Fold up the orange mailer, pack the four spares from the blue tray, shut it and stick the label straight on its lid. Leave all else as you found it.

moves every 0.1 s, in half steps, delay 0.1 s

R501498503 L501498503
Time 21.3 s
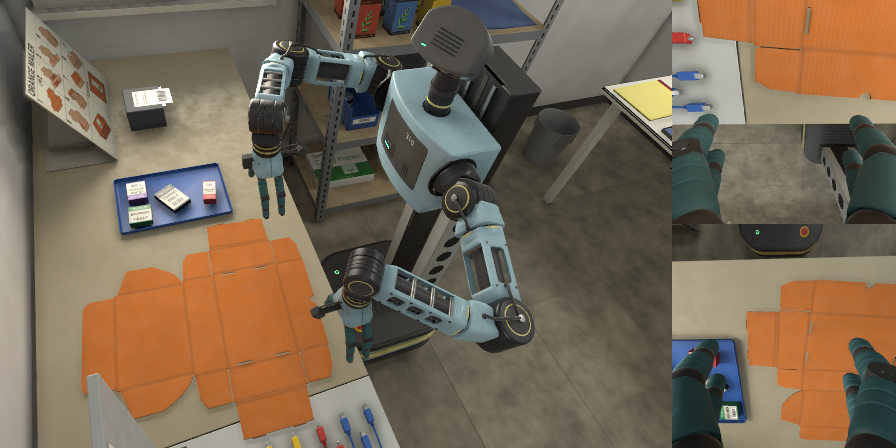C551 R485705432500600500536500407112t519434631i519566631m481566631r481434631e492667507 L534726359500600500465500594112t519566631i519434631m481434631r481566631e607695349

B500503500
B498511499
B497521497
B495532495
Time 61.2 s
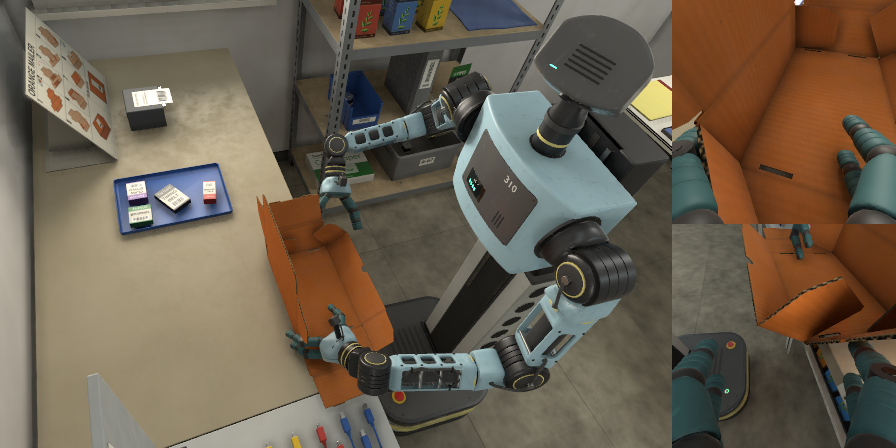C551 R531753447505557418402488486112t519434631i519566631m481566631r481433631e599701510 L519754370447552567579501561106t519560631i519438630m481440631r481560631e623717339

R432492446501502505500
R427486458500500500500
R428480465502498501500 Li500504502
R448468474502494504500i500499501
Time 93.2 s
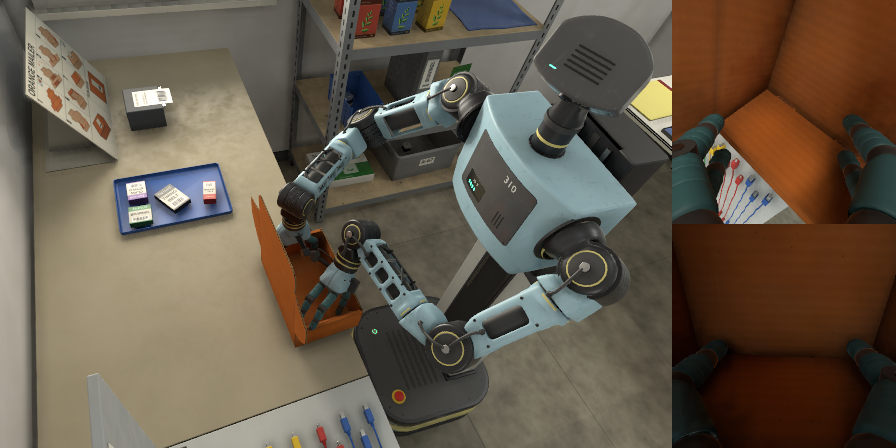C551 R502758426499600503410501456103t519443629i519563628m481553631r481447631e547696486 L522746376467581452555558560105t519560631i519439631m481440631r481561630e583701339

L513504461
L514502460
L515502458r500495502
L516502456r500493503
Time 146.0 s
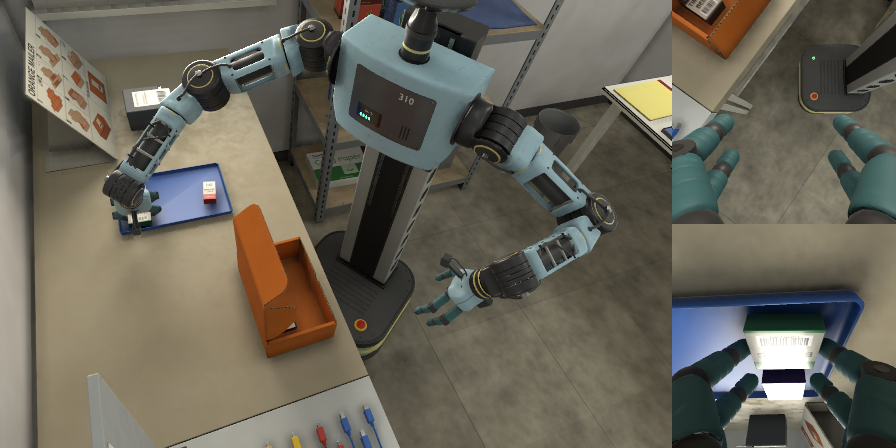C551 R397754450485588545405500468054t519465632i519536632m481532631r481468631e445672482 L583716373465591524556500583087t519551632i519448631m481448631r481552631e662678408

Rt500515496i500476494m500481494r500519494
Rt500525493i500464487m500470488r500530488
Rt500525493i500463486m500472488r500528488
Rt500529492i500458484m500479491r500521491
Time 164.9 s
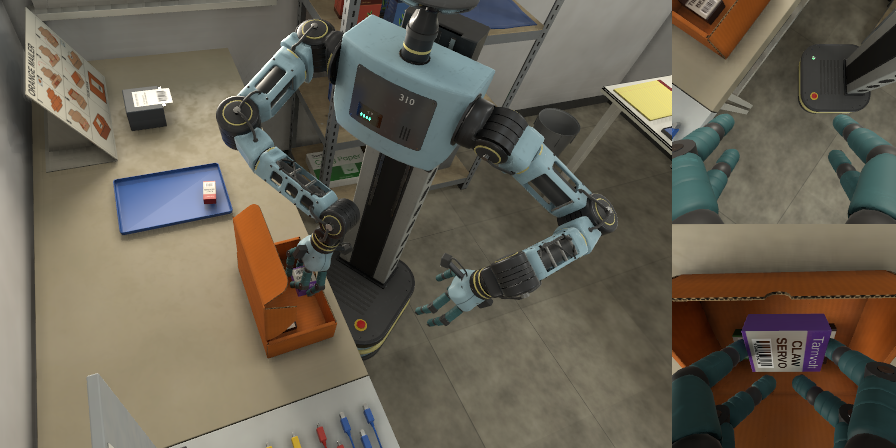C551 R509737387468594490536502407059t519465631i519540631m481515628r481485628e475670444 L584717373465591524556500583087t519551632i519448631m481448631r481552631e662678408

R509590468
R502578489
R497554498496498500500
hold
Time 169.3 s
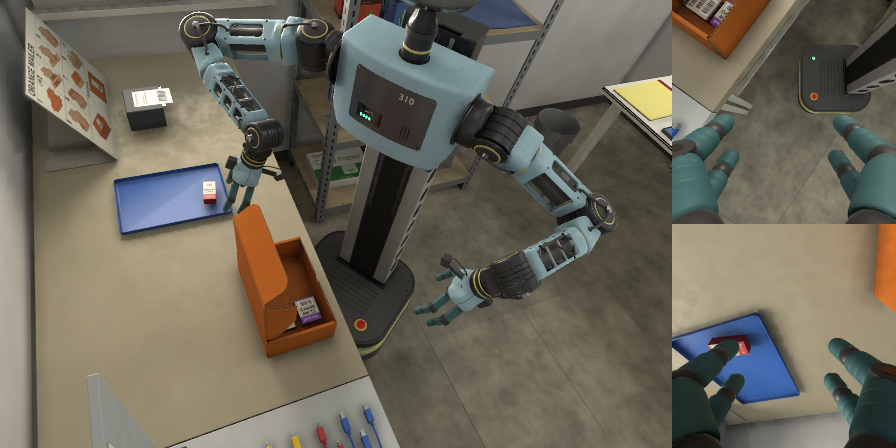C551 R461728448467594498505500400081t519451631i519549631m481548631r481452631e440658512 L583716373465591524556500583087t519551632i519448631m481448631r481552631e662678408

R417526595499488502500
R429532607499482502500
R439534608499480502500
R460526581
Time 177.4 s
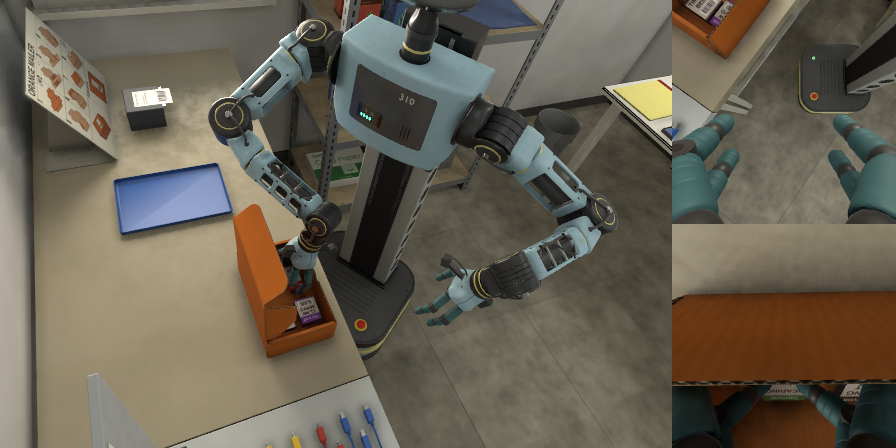C551 R501754404468594487537500407068t518460631i519545631m481519629r481480629e463676456 L584717373465591524556500583087t519551632i519448631m481448631r481552631e662678408

Rt500487500i500513500m500526502r500475502
Rt500493500i500507500m500523502r500478502
Rt500499500i500499500r500485501
Rt500503500i500493500m500507500r500493500
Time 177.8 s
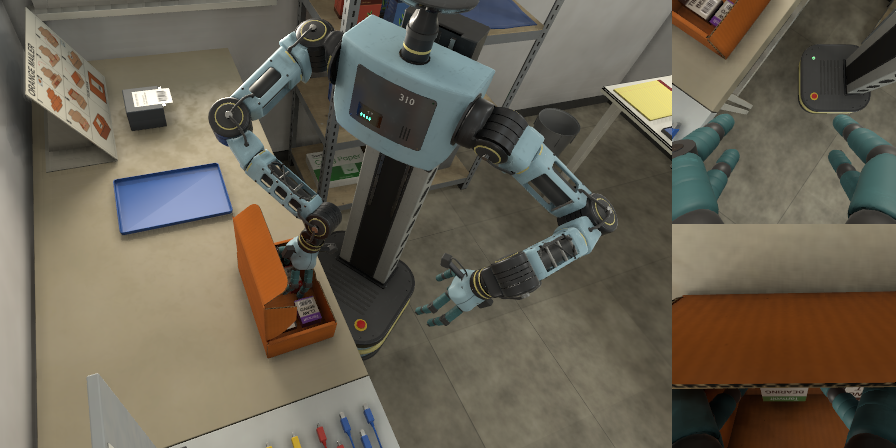C551 R501754404468594487537500407088t518450631i519554631m481544631r481456631e463676456 L584717373465591524556500583087t519551632i519448631m481448631r481552631e662678408

Rm500504500
hold
hold
R499470502r500499500
R499436502
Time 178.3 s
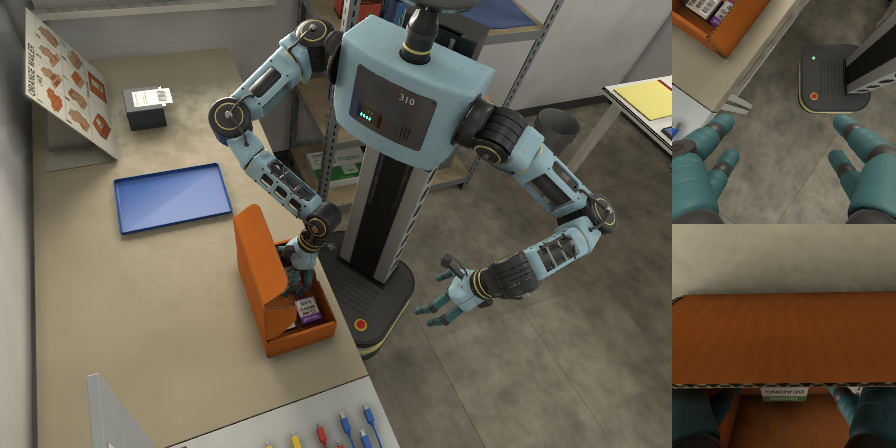C551 R501754404468594487537500407080t518452631i519548631m481547631r481453631e463676456 L584717373465591524556500583087t519551632i519448631m481448631r481552631e662678408

R501402503e479452497
R501386505
R497392521500504500500
R488406540500508500500
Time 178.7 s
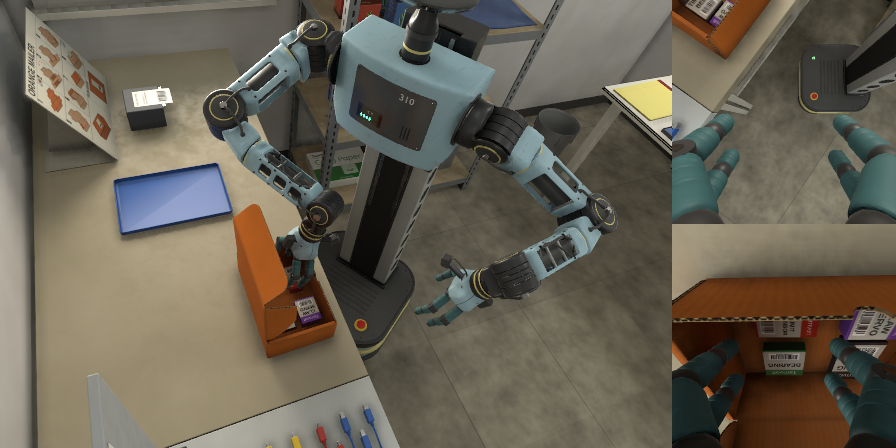C551 R501739404468594487537500407080t518452631i519548631m481548631r481452631e459668456 L584717373465591524556500583087t519551632i519448631m481448631r481552631e662678408

R476436569500516500500
R464462593502522501500
R456482611502528501500
R452490618502530501500t500493500i500506500m500507500r500493500
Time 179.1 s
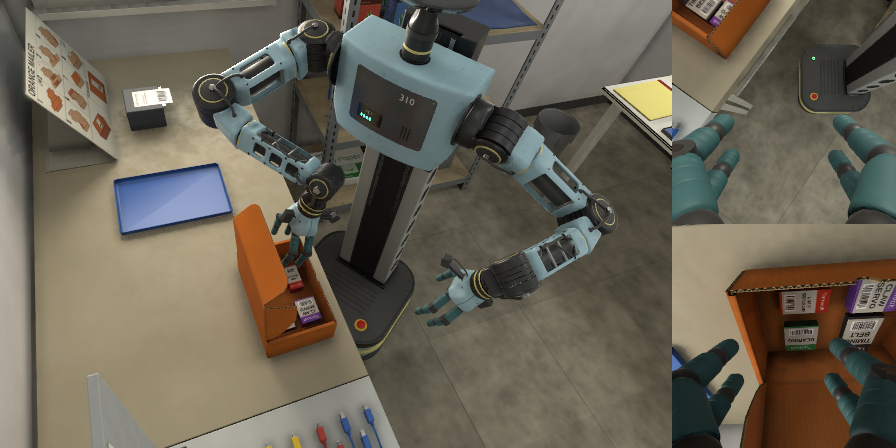C551 R499729413468594488531499405080t518452631i519548631m481548631r481452631e453666462 L584717373465591524556500583087t519551632i519448631m481448631r481552631e662678408

R444492616502530501500t500482500i500518500m500518500r500481500e450490589
R440490606504530498500
R444488581504524486500r500488499
R449486556503518471500m500505499
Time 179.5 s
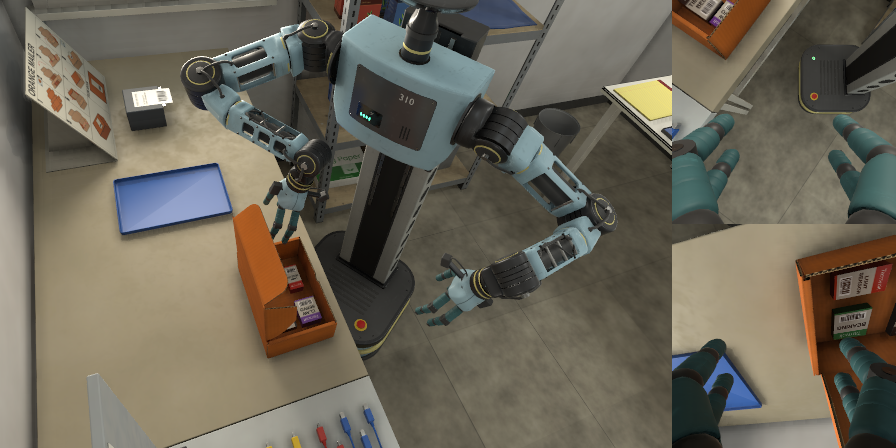C551 R490727431467594494516499401108t518437632i519561632m481561632r481438632e445664476 L584717373465591524556500583087t519551632i519448631m481448631r481552631e662678408

R452486535503514463500
R452484523502512457500
R450482517501510454500
R451480513501510454500
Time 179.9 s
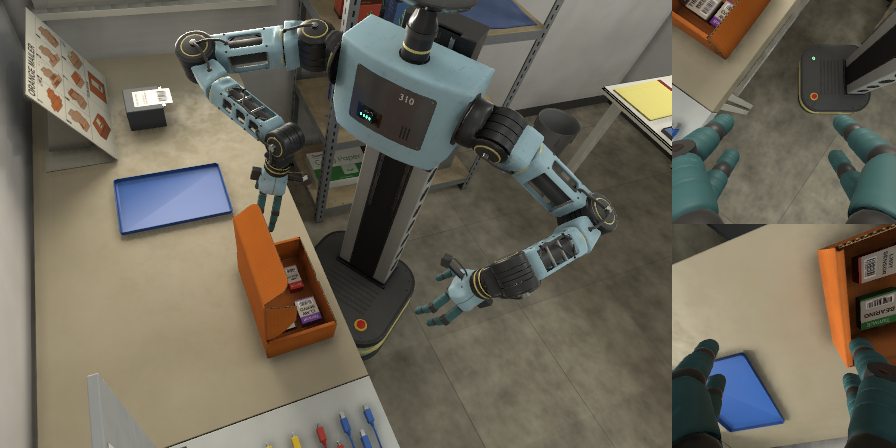C551 R482725438484599498507499400112t518434631i519566631m481566631r481434631e440661495 L584717373465591524556500583087t519551632i519448631m481448631r481552631e662678408

R447480511501510454500
R448480509501510454500
R447480508499510453500
R448480509499510453500
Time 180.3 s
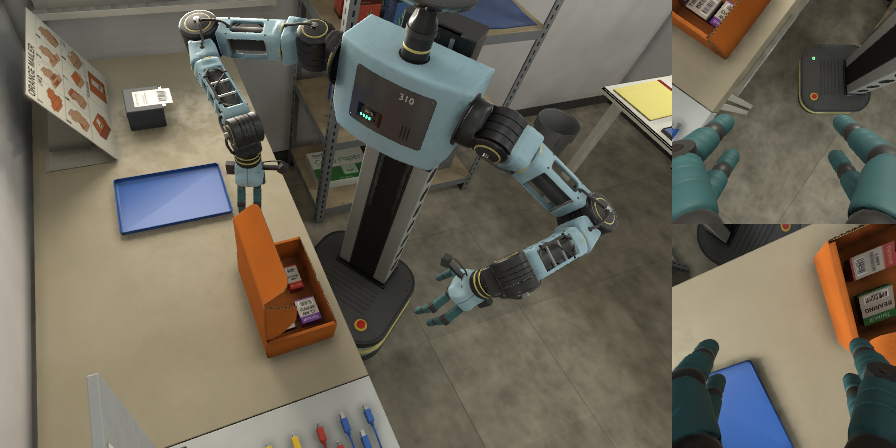C551 R475722440510600499501499400112t518434631i519566631m481566631r481434631e440657511 L584716373465591524556500583087t519551632i519448631m481448631r481552631e662678408

R447480508499510453500
R451482508500510456500
R464486507499508469500
hold
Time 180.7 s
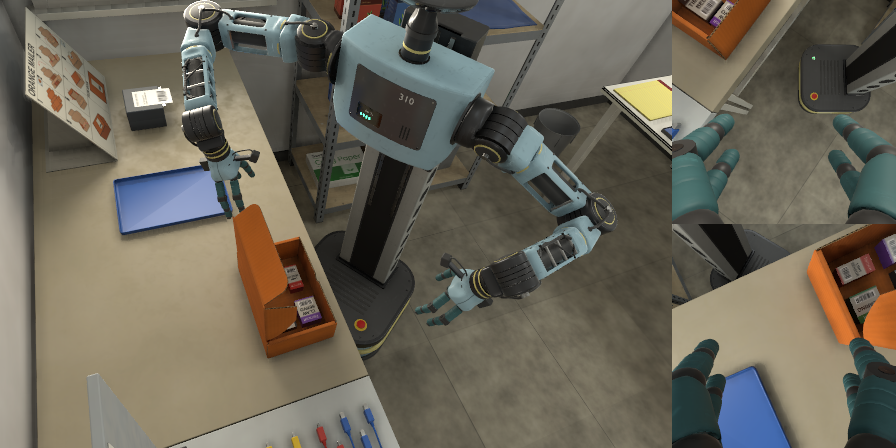C551 R467719441535593498495500400112t518434631i519566631m481566631r481434631e441656518 L583716373465591524556500583087t519551632i519448631m481448631r481552631e662678408

hold
hold
hold
B500500499
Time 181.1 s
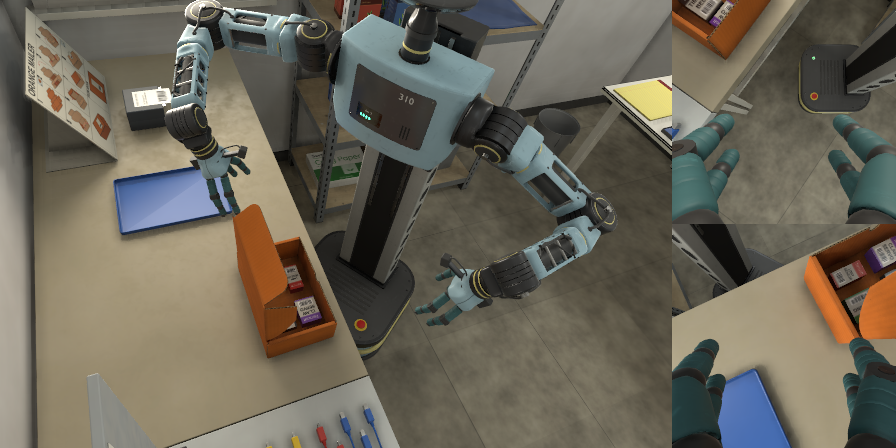C551 R465718442542591497493500400112t518434631i519566631m481566631r481434631e441655519 L583716373465591524556500583087t519551632i519448631m481448631r481552631e662678408

B500503493
B500509481
B500515467
B500521454
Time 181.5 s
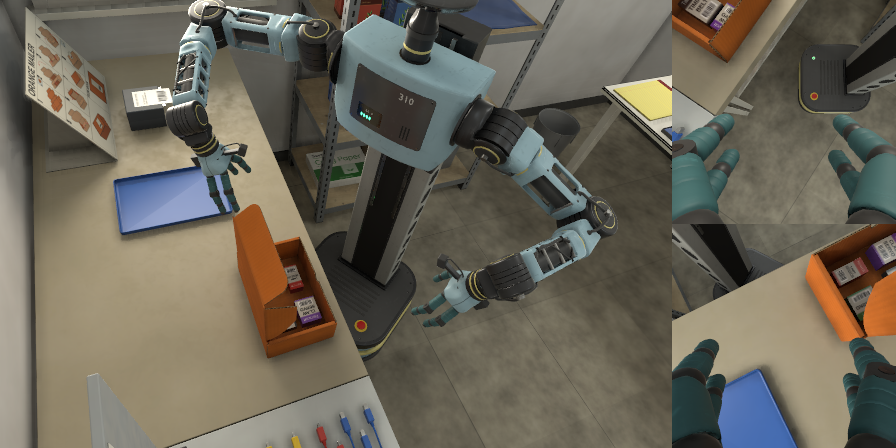C551 R465718445542591495489500401112t518434631i519566631m481566631r481434631e444655521 L581716372466591525559500581087t519551632i519448631m481448631r481552631e661678404

B501525443
B501529434
B502532428
B502533425
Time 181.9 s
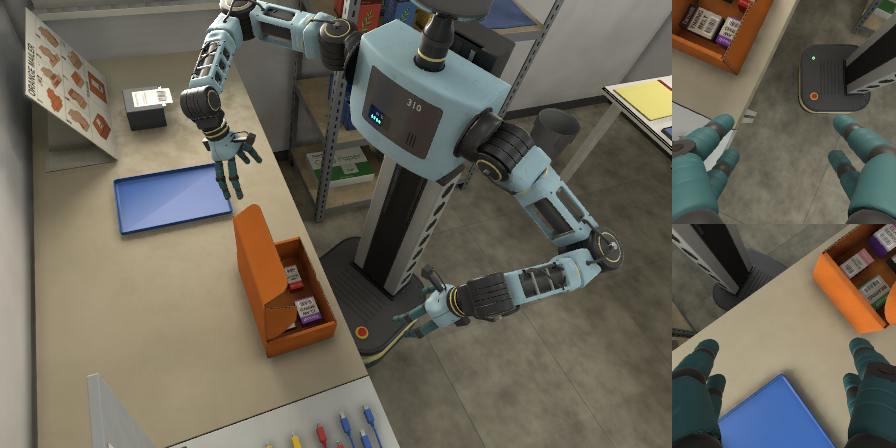C551 R469718456540591488472500404112t518434631i519566631m481566631r481434631e459655534 L570716364471591530572500569087t519551632i519448631m481448631r481552631e655678384

B502533425
B501532427
B501530432
B501526440
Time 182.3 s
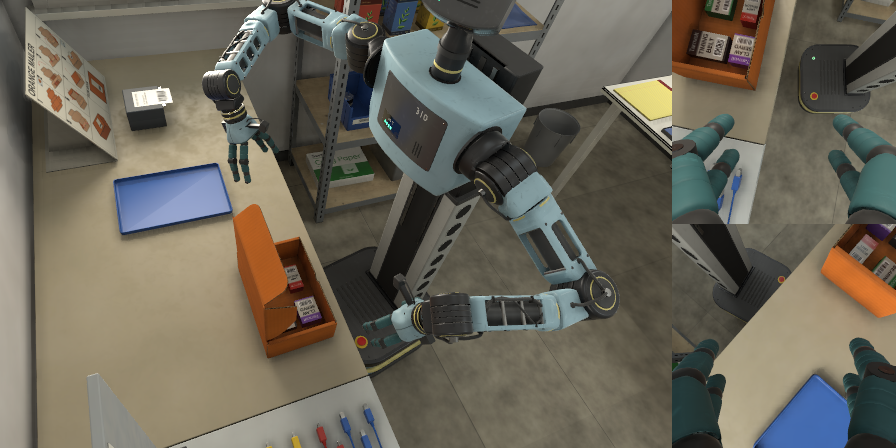C551 R477718470536591479450500414112t518434631i519566631m481566631r481434631e490655550 L553717356479591537587500550087t519551632i519448631m481448631r481552631e639678353

B501522451
B500517463
B500511476
hold
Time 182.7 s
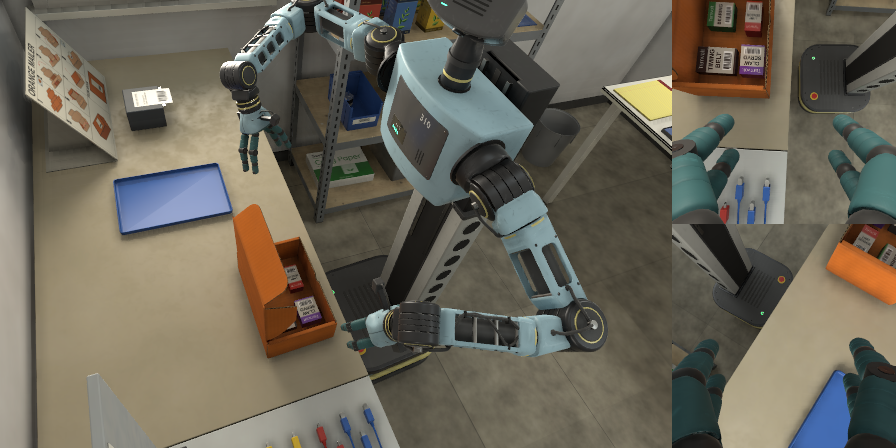C551 R482718476534591475440500420112t518434631i519566631m481566631r481434631e503655554 L545717354483591539592500540087t519551632i519448631m481448631r481552631e630678342

hold
hold
hold
hold
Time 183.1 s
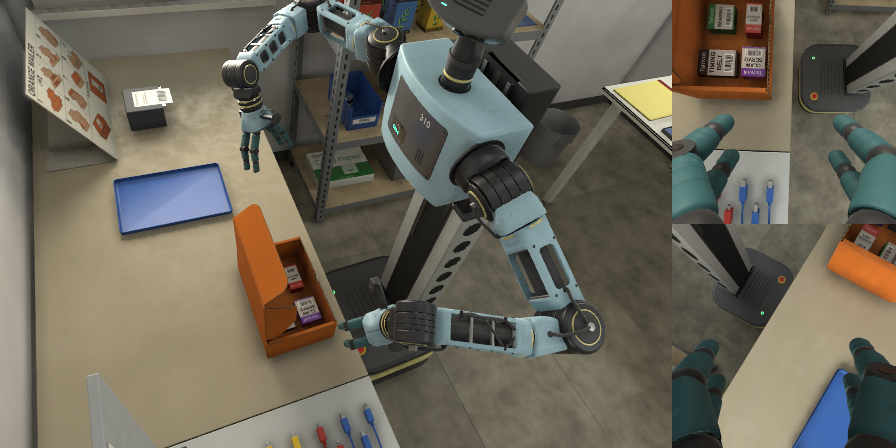C551 R482718477533591474440500420112t518434631i519566631m481566631r481434631e505655554 L544716354484591539592500539087t519551632i519448631m481448631r481552631e629678340

hold
R500506484496504495500 L484478512494502494500t500489500i500512500m500512500r500488500
R497512470490510489500 L464458525487502490500
R494518459486514487500 L450444534483504485500t500490500i500511500m500512500r500488500e426368424
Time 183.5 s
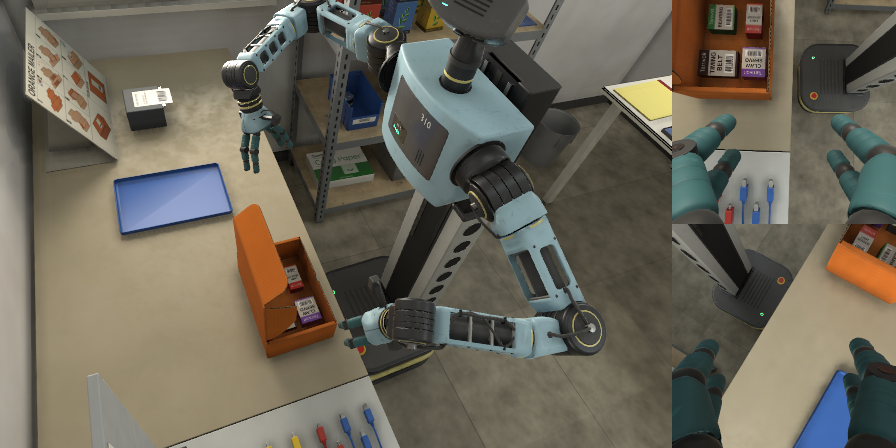C551 R482718475534590473439500421112t518434631i519566631m481566631r481434631e505656554 L543715355485591538592499539078t519546632i519452631m481453631r481547631e628677340

R493518461486512487500 L456450528485500486500m500505500r500495500
R496514467489510491500 L469458517485498489500t500494499i500510499m500510499r500490499e440448467
R499510474491508492500 L477464512489498491500t500496500i500504500m500504500r500496500e444522488
R500508477492508493500 L478466515491500492500t500499500i500501500m500501500r500498500
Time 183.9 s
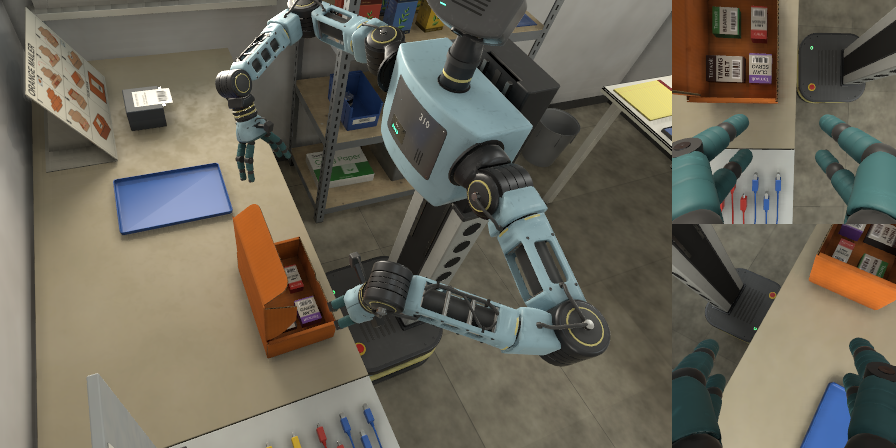C551 R481721469538585465434499425112t518434631i519566631m481566631r481434631e502658551 L536707359493595529592495538059t519538631i519463631m481463631r481537631e616661330

R498508476492508493500 L475468515491502492500t500490499i500515498m500515498r500485498
R496510475491508492500 L473468519491502492500t500499500i500501500m500501500r500499500
R495514465488512488500 L459456527485502489500t500499500e393542505
R494522450483516485500 L443436538480504483500e353516507
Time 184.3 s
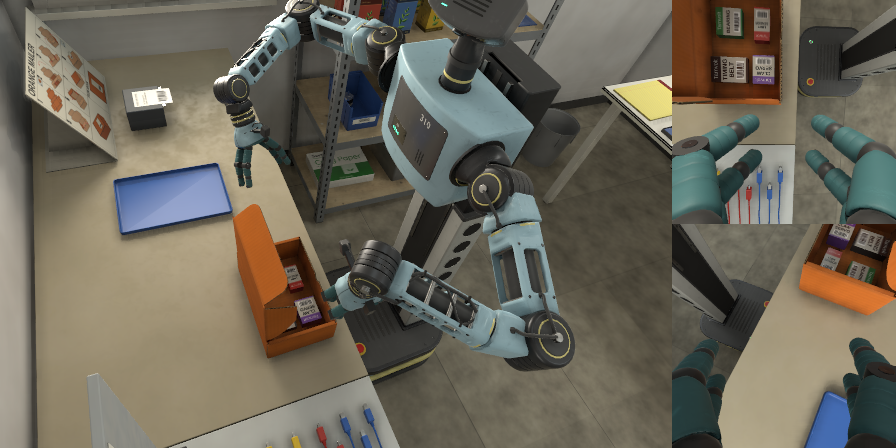C551 R480723464541581459430499429112t518434631i519566631m481566631r481434631e500660548 L531701362498597523592493538049t519534631i519468631m481469631r481531631e602672330

R493526436479520481500 L425422549474504478500i500497500e325472507
R490532429477522480500 L414420556470506476500i500499500e319418512
R488534426477522480500 L409428560474504480500e343392519
R486538425481520482500 L406440561483502490500e372394529
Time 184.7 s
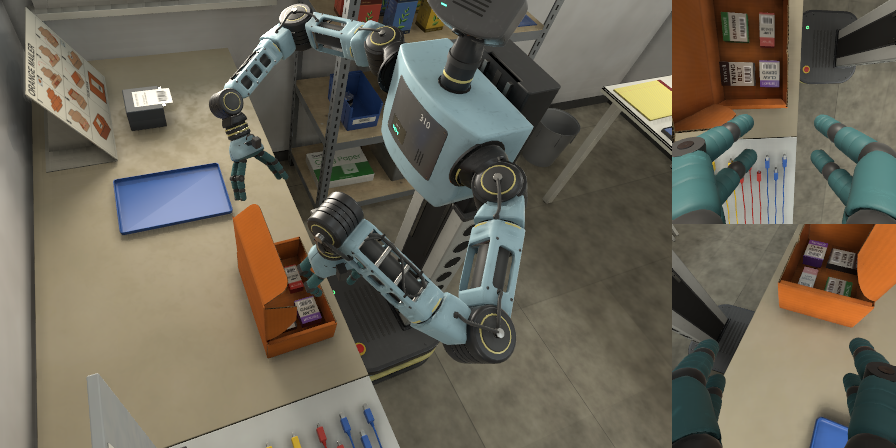C551 R479727454544572447423499436112t518434631i519566631m481566631r481434631e497664544 L520691369510599511592486537053t519534631i519465631m481466631r481534631e581669331

R486546420485516486500 L404454565e394402538
R482552415 L400466569e403414552
R480558412 L396474571e409418560
R478562411 L392478574e411424573
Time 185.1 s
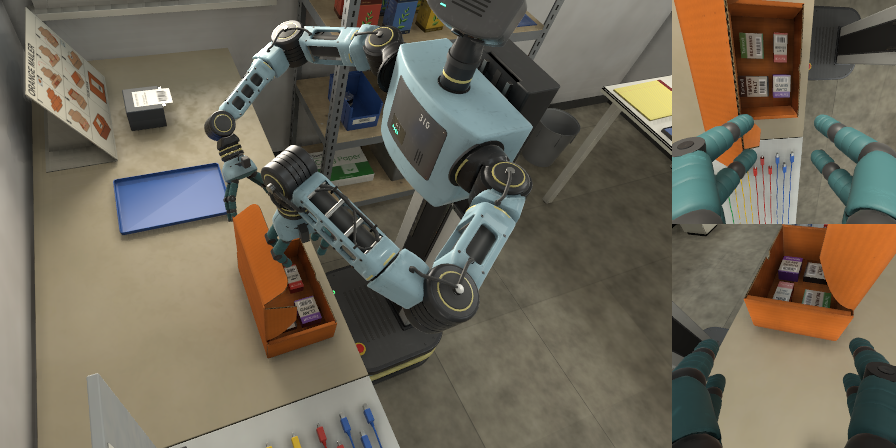C551 R476734441545564438419501442112t518434631i519566631m481566631r481434631e493671535 L504684380515599505592485537053t519534631i519465631m481466631r481534631e560652337

R485550431 L391486571e415444582
R492530458 L391494568e415464594
L391510564
L391526559501500505500
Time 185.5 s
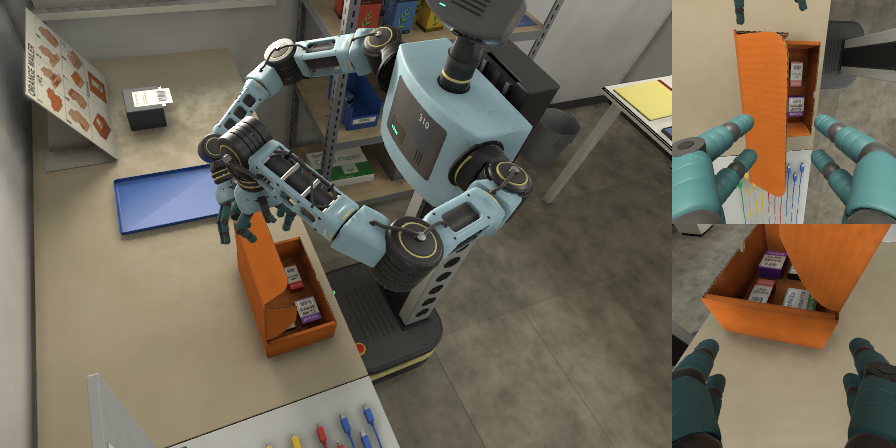C551 R473742430545564438419501442112t518434631i519566631m481566631r481434631e490677523 L486682391515599505591484537053t519534631i519465631m481466631r481534631e546642350

L415530543
L449522524
hold
hold
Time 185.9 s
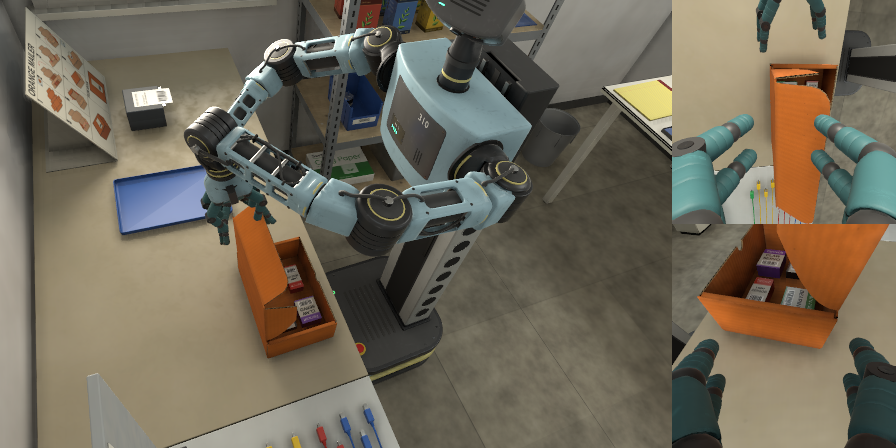C551 R473742430545564437418500442112t518434631i519566631m481566631r481434631e490677522 L473686398514599505591485538053t519534631i519465631m481466631r481534631e536642365

L503502499
hold
hold
hold
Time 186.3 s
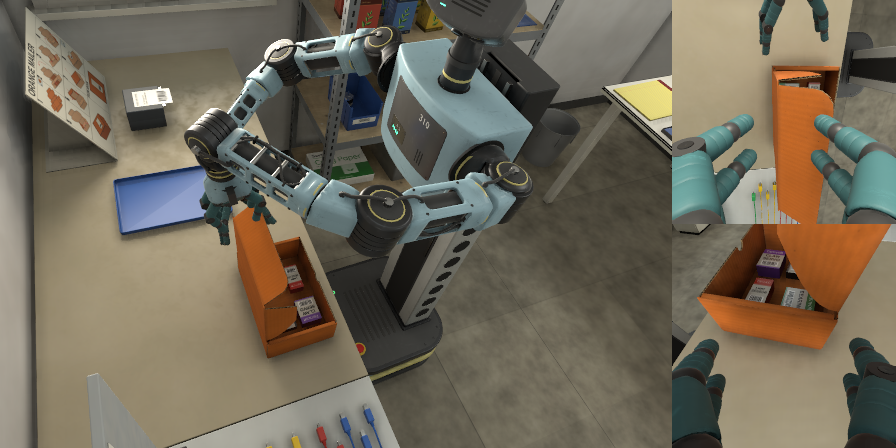C551 R473742430544564437418500442112t518434631i519566631m481566631r481434631e490677522 L473686398513599505592486537053t519534631i519465631m481466631r481534631e536642365

hold
L501500498
hold
hold
hold
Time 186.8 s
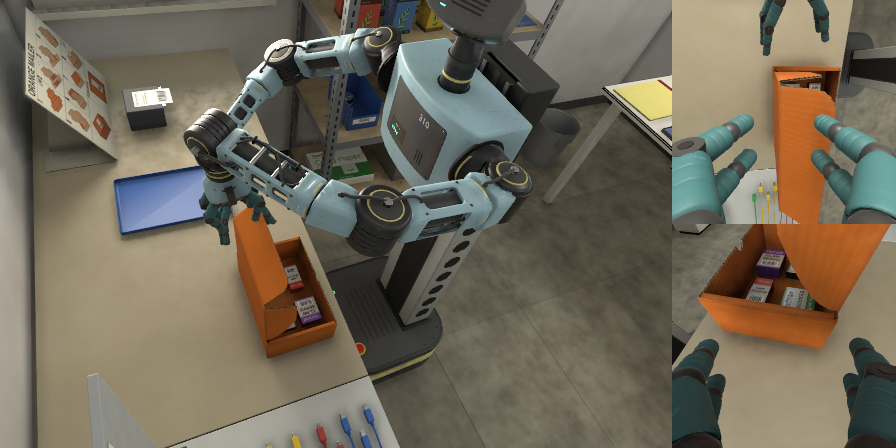C551 R473742430544564437418500442112t518434631i519566631m481566631r481434631e490677522 L472686398513599505592486537053t519534631i519465631m481466631r481534631e536642365

R507512481 L503512499
R509524461 L502524501
R512536447 L502534501
R514536444 L506538501
R517526459 L524532510501500498500
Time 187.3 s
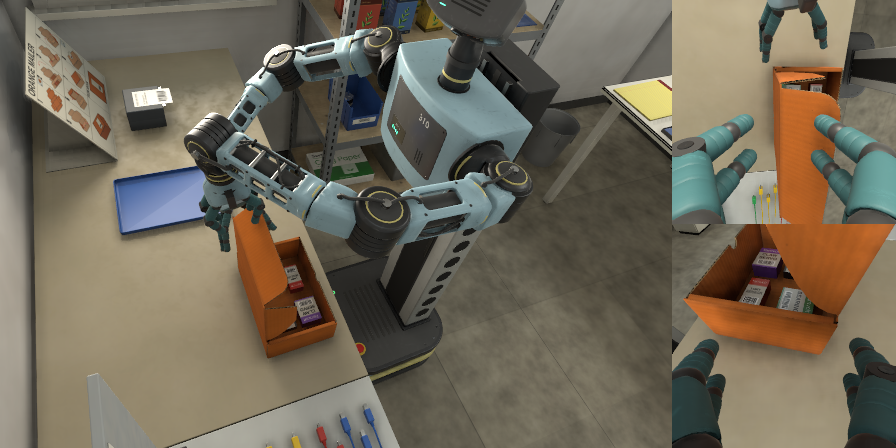C551 R474745426545564438418500442112t518434631i519566631m481566631r481434631e490679517 L472689398513599505592486537053t519534631i519465631m481466631r481534631e535644365

R521512480 L545526517503500495500
R524504495 L562522525
R524500502 L568524526503500495500
R520500502 L570528527e520514465
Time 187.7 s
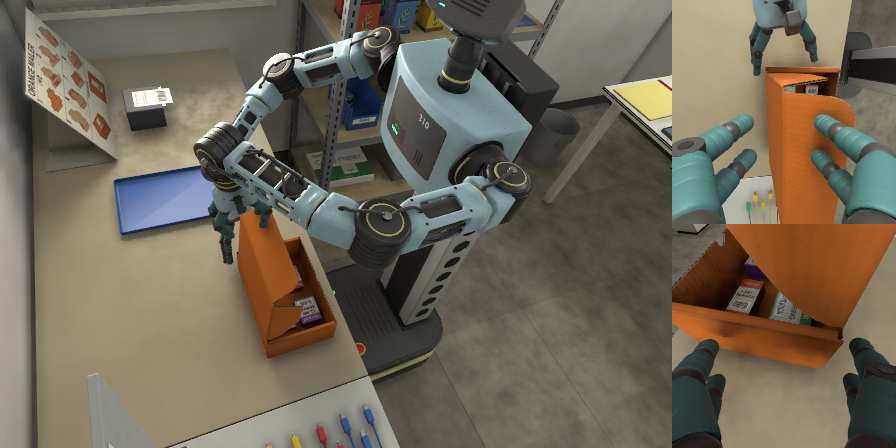C551 R476749421545564437418500442112t518434631i519566631m481566631r481434631e490682514 L477694400514599506591484537053t519534631i519465631m481466631r481534631e537647361

L568530526t500501500
L565536527
L562542525
L559548523499500502500
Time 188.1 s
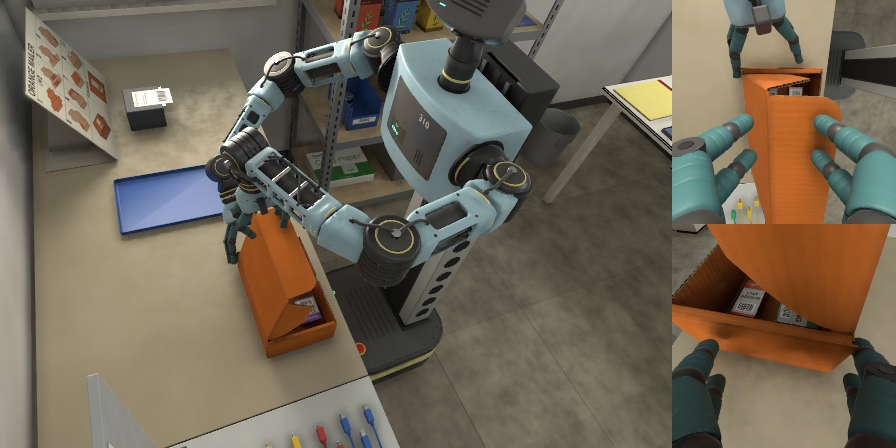C551 R479749421544564437418500442112t518434631i519566631m481566631r481434631e491682515 L488699404515599507591483537052t519534631i519465631m481466631r481534631e541649355

L557550522497500505500t500501500
L557554522496500511500
L553554520493500517500
L547550518490500524500
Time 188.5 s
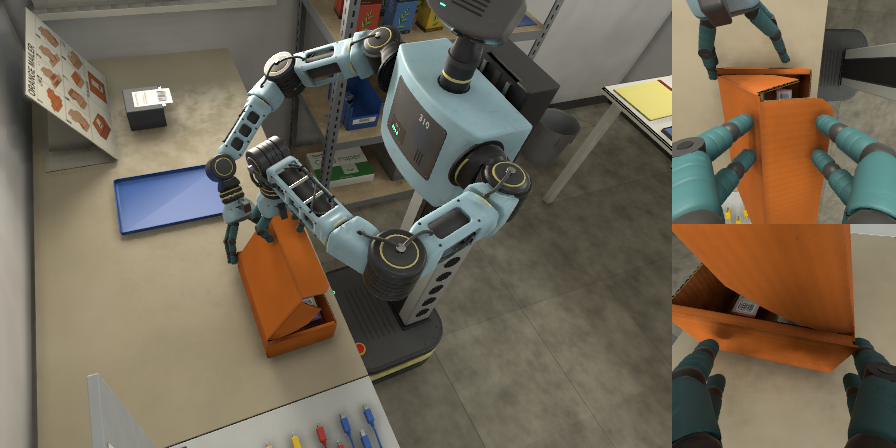C551 R479749421544564437418500442112t518434631i519566631m481566631r481434631e491682515 L497707408512599505592487538054t519536631i519465631m481465631r481535631e544653351

L539544513487500530500
L534540513486502531500
Ri500499500 L531538511487502534500t500499500
L524538510486500536500t500498500e506502494
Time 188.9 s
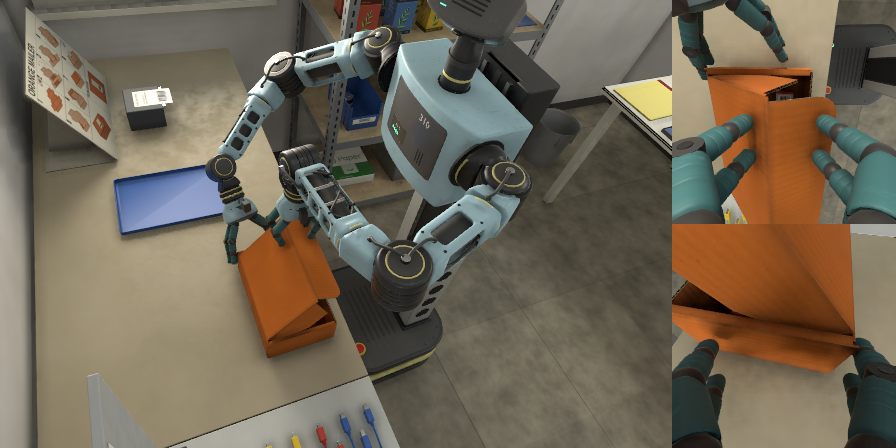C551 R479749421544564437418500442112t518434631i519567631m481566631r481434631e491682515 L503715410497600498592503538055t519536631i519465631m481465631r481536631e547655348

L518538506484500539500
L508538502483500541500r500498501
L500538500483500541500t500498500i500501501
L491538495488500532500t500498500
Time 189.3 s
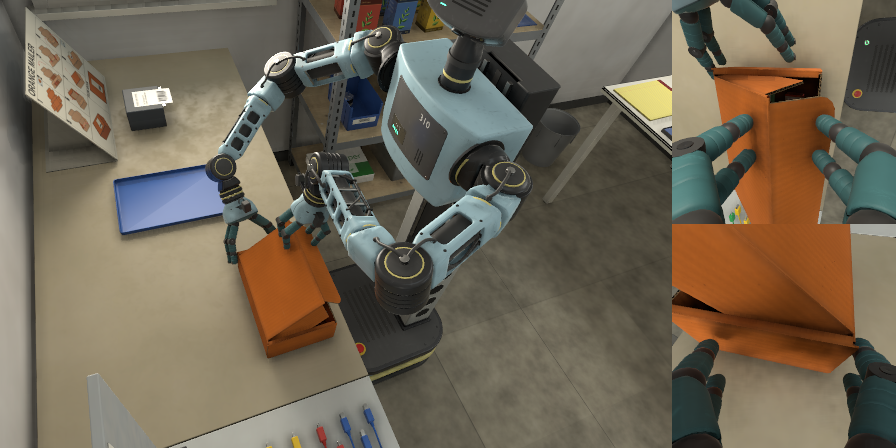C551 R479749421544564437418500442112t518434631i519566631m481566631r481434631e491682515 L506722411473596488589529536054t519536631i519465631m481465631r481535631e547657348

L485536494492502525500
L487538495492502521500t500498500r500499500
L495542497490500524500i500500499
L508542502487500530500
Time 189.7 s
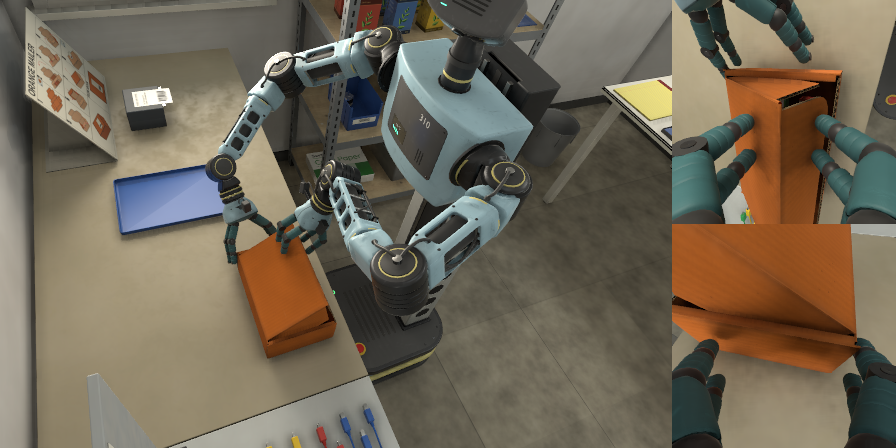C551 R479749421544564437418500442112t518434631i519567631m481566631r481434631e491682515 L503727411461591484584542534053t519535631i519466632m481465631r481535632e547659349

R502498501 L516540505487500534500e489532523
Ri500497501 L515526506489502526500e489520519
L510514503
Ri500496502 Lr500498499
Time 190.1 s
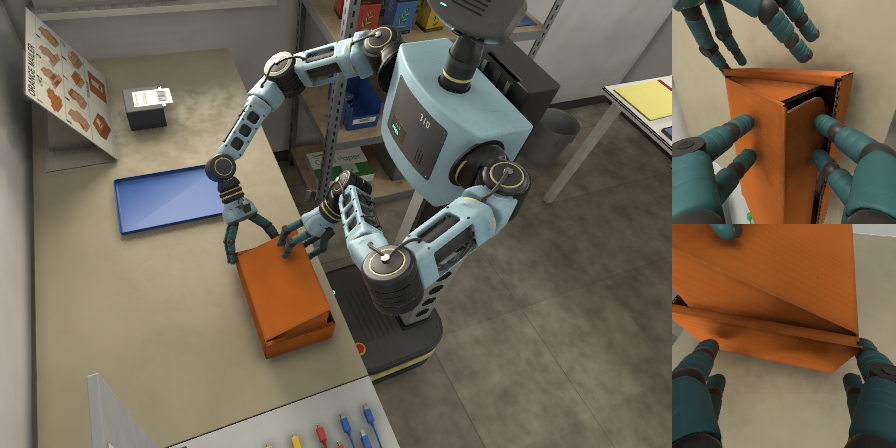C551 R478749421544564437418500442112t518434631i519568630m481566631r481434631e491682515 L505733411447582478576557531052t519534631i519466631m481465631r481535631e546664352

hold
Ri500496502
Ri500495502
L500500500503498495500r500499500
L501496498507498483500
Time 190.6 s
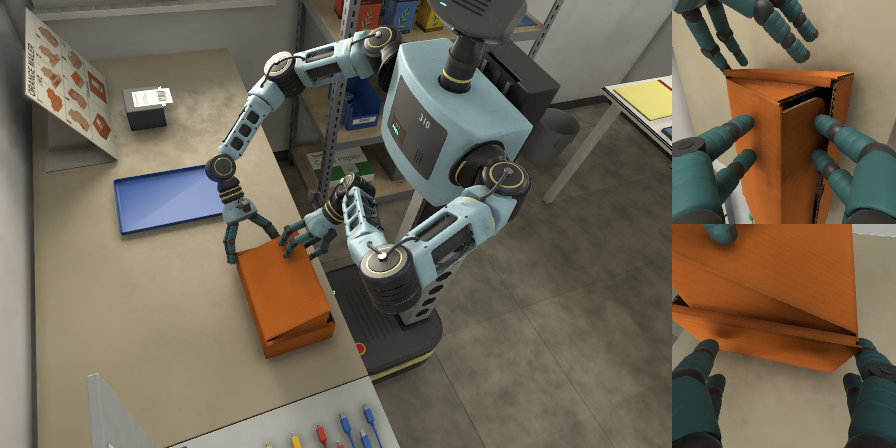C551 R478749421544564437418500442112t518434631i519568630m481566631r481434631e491682515 L505734411445580478575560530052t519534631i519466631m481465631r481534631e545664352

Ri500494502 L501494498511500474500
L501492498514500469500t499500499
L501494498514500464500
L501494498515500462500
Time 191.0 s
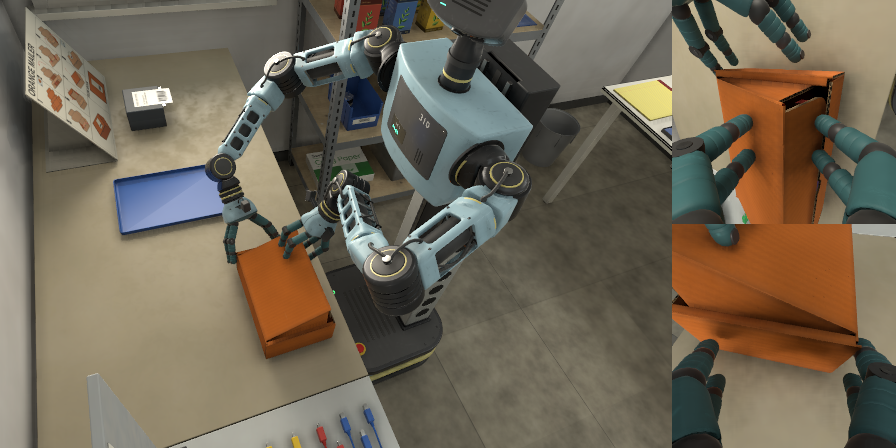C551 R478749421544564437418500443112t518434631i519567631m481566631r481434631e491682515 L505733411454587481581550532055t519535631i519464631m481464631r481535631e546663350

Ri500495502 L503498499517500463500t500499500i500501501
L506506501516500465500t501500501r500500501e504492493
L508516502515500470500r500501500
L510520503512500475500
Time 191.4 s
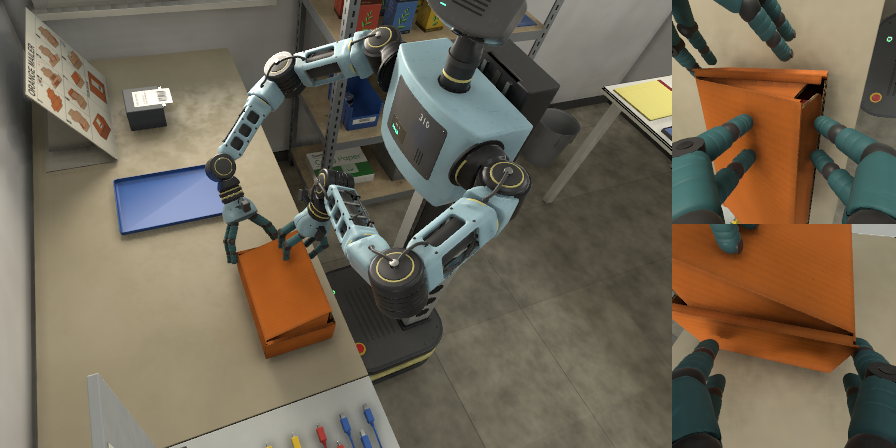C551 R478749421544564437418500442112t518434631i519565631m481566631r481434631e491682515 L506733411472595489588530536053t518534630i519465631m481465631r481534631e548662349

Ri500497501 L509522505508500482500
L507522504505500487500i500501500
Ri500498501 L505522503503500490500m500502501
L504522500i500502500m500501500
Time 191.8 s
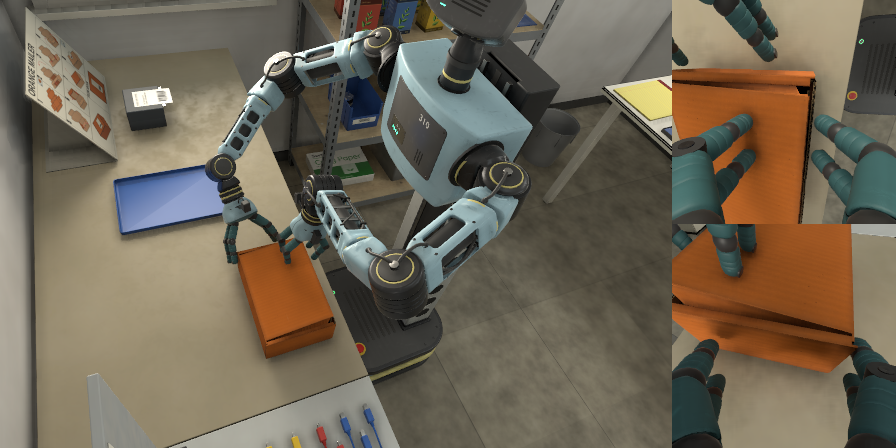C551 R478749421544564437418500442112t518434631i519564632m481566631r481434631e491682515 L507737412484599494591517537054t519534631i519464631m481465631r481535631e548663349

Ri500499500 L504518500502500497500
hold
Ri500499500 L504506500501500498500
hold
